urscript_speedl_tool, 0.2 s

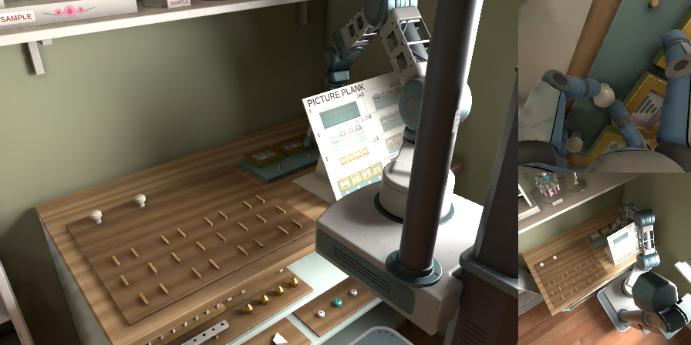R 225 594 1311, 0 100 0, -31 0 95, 20, tips 0 -20 155, 97 0 156, 0 19 155, -98 0 156. Base. Camera 645, -2 48 88, 100 4 0

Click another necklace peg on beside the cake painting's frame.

speedl(in_tool([0.000, -0.001, 0.026, 0.00, 0.00, 0.00]), a=5)
rq_move(247)
set_thumb([0.000, 0.000, 0.000])
set_index([0.000, 0.000, 0.000])
set_middle([0.000, 0.000, 0.000])
set_ring([0.000, 0.000, 0.000])
set_base([0.000, 0.000, 0.00])
